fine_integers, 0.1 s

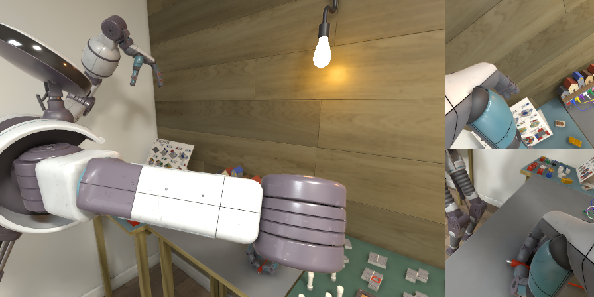R 541 -408 -2, -28 -2 -96, -9 100 0, 0, tips 24 44 132, 28 68 135, 9 55 81. L 543 251 647, 0 0 -100, -100 0 0, 119, tips 21 14 152, 30 -130 154, 6 -130 154. Base. Camera -18 -770 570, 71 67 -22, 69 -73 -2
54063,-40829,-193,1260,-28572,141,0,2434,4356,13222,2763,6842,13486,903,5465,8129,54306,25124,64680,-22205,22219,-42,11900,2147,1367,15190,2992,-12961,15360,583,-13011,15448,0,0,0

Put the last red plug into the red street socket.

54164,-40634,807,1384,-28567,159,39,2634,5656,12722,2963,5642,12886,902,5564,7953,54334,25118,64674,-22206,22219,-40,11900,2147,1367,15190,2992,-12960,15360,583,-13011,15448,2,-2,0
